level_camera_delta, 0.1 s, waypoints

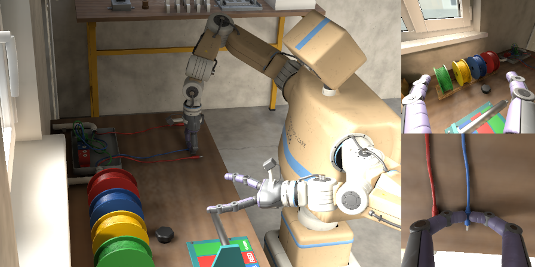R 11 1091 1825, -1 100 0, -26 0 97, 3, tips 0 -10 129, 0 9 130. L 85 842 1223, -93 22 29, 30 1 95, 126, tips 0 75 146, 0 -74 147. Base. Camera 1090, 2 49 87, 100 -4 0

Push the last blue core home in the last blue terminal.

R488477498497509513498t500515490i500477483 L500500500 B500500500
